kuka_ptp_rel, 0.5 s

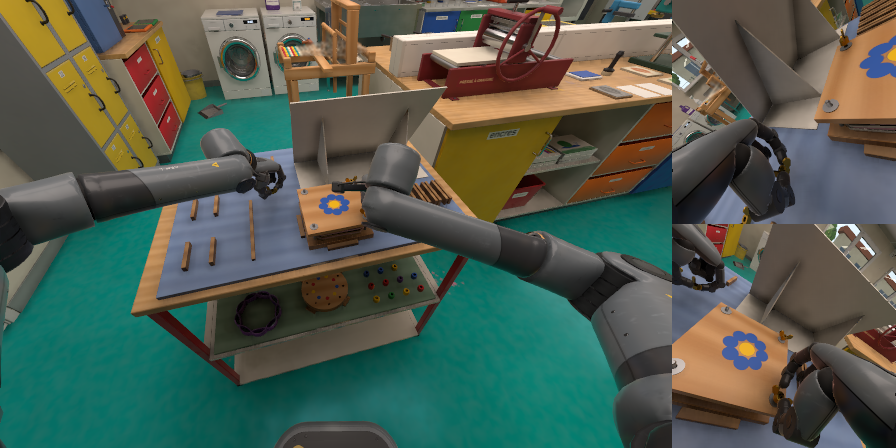R joints 49 48 -53 119 33 -89 73, 573 -82 93, 1 0 -100, 100 -5 1, 5, tips 16 30 108, 25 59 110, 6 45 63, -14 43 57. L joints 73 61 -83 91 66 -40 33, 702 180 47, 4 5 -100, -90 43 -2, 1, tips 17 -33 107, 25 -57 108, 6 -45 63, -14 -42 56. Torso joints 568. Base. Head 0 47. Camera 130 0 522, 68 -1 -73, -1 -100 0

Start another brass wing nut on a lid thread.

R: PTP_REL {A1 -3.52, A2 14.17, A3 12.25, A4 5.26, A5 15.25, A6 8.31, A7 -17.02}
R: GRIP(17.6)
R: SET_thumb({thumb_x 0.9, thumb_y -5.6, thumb_z 0.2})
R: SET_index({index_x 1.3, index_y 10.6, index_z -1.1})
R: SET_middle({middle_x 0.0, middle_y -0.8, middle_z 9.6})
R: SET_ring({ring_x 0.0, ring_y -1.4, ring_z 9.0})
L: PTP_REL {A1 4.71, A2 -2.76, A3 2.11, A4 7.43, A5 -3.81, A6 -9.15, A7 10.43}
L: GRIP(0.0)
SET_torso({t1 -0.8})
